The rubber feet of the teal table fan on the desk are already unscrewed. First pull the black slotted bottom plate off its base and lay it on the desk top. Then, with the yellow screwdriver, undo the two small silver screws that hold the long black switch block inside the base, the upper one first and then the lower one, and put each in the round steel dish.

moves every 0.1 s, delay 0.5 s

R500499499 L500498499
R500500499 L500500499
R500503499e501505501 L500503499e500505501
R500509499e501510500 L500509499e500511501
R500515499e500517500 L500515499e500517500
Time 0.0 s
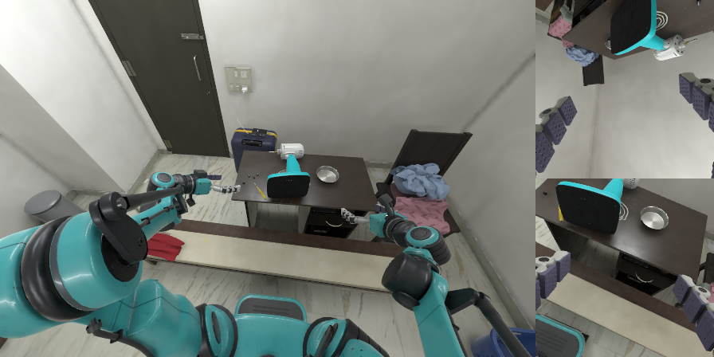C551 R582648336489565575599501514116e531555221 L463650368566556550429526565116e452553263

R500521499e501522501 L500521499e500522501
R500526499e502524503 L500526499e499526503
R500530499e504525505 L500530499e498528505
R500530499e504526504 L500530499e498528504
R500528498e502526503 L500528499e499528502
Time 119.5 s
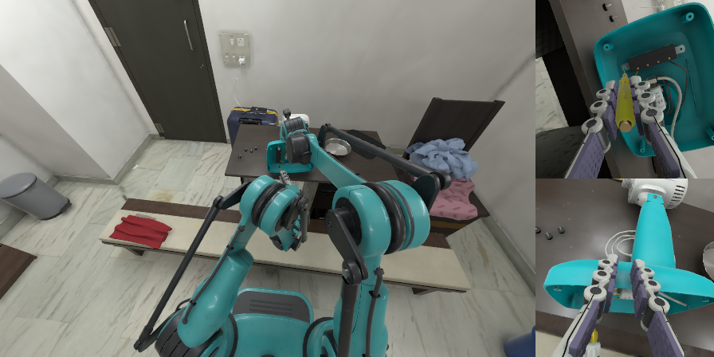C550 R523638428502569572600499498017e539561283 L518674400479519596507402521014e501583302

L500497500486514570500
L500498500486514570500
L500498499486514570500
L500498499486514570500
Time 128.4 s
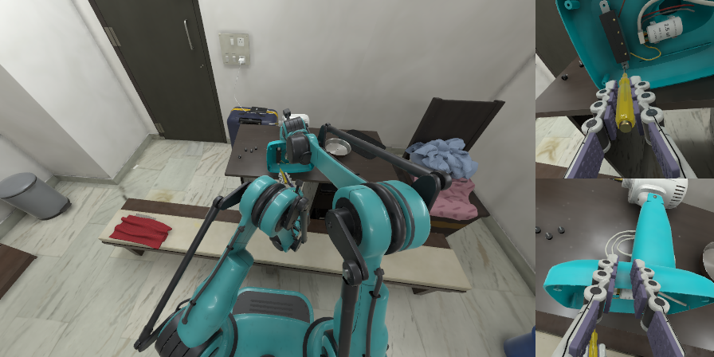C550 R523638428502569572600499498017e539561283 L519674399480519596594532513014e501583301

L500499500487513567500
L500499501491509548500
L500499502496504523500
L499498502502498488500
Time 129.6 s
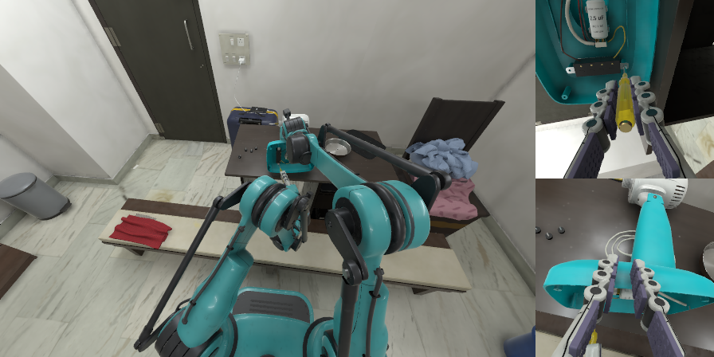C550 R523638428502569572600499498017e539561283 L519674400480519596537592490014e501583301

L499499501514486428500
L499499501515486427500
L499499501515486427500
L499499501515486428500
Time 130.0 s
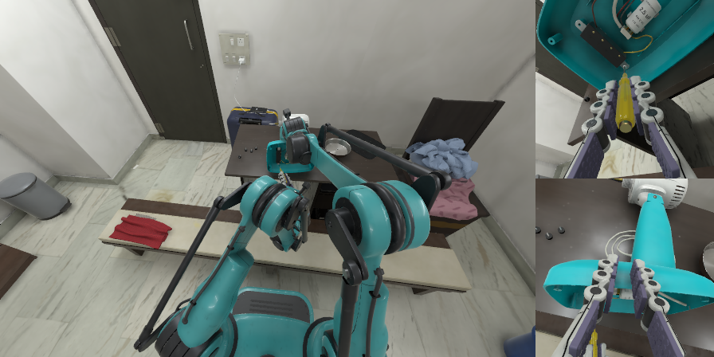C550 R523638428502569572600499498017e539561283 L519674400479518596588547510014e501583302

L499499501515486428500
L499500501515486428500
L499500501514487431500
L499499501510491450500
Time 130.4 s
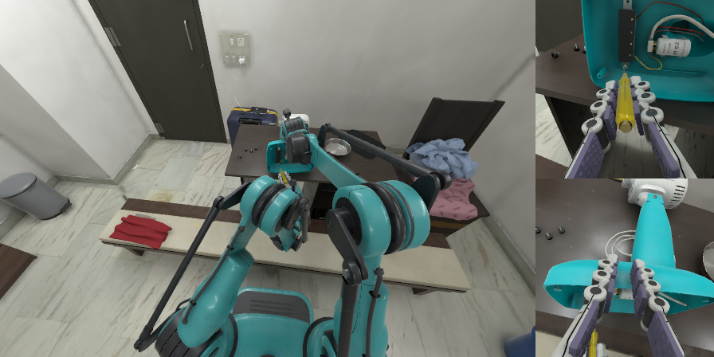C550 R523638428502569572600499498017e539561283 L519674400479519596587458527014e501583302

hold
L500499502502498488500
hold
hold
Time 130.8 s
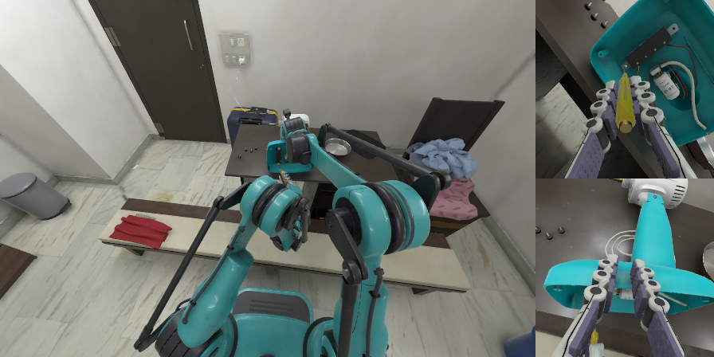C550 R523638428502569572600499498017e539561283 L519674399479519596534409525014e501583301

hold
hold
hold
hold
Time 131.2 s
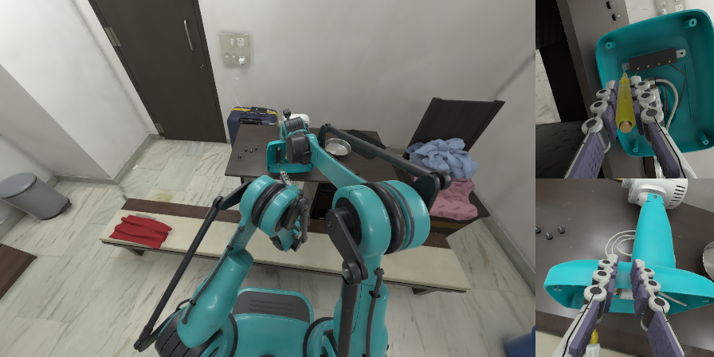C550 R523638429502569572600499498017e539561283 L519674399479519596502402520014e501583301

hold
L500499500
L500499498500501502500
L500499498496505521500
L500498498491509543500
L500498499488512560500
L500498499487513567500
L499498499486514569500
L499498499486514570500
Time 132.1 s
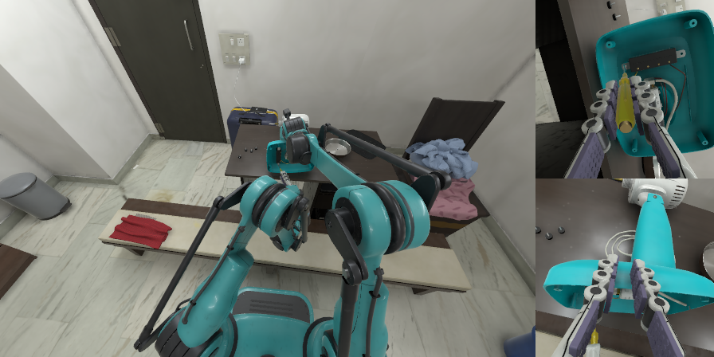C550 R523638428502569572600499498017e539561283 L519674399479519596501402520014e501583301

L499498499486514570500
L500499499486514570500
L500499499486513570500
L500498500486513570500
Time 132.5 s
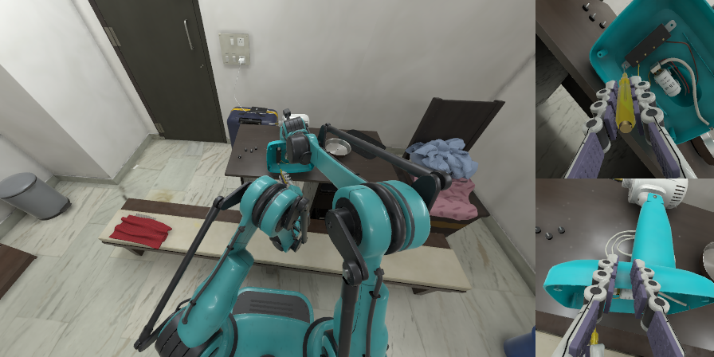C550 R523638428502569572600499498017e539561283 L519674399480519596564428527014e501583301

L500498500486514570500
L500498500486514570500
L499498499486514571500
L499499499486514571500
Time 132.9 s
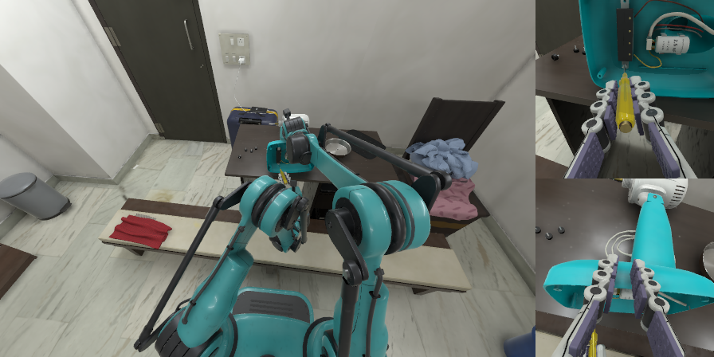C550 R523638428502569572600499498017e539561283 L519674399480519596598501520014e501583301

L500499499486514571500
L500499500487513566500
L500498501490509548500
L500498502495504523500
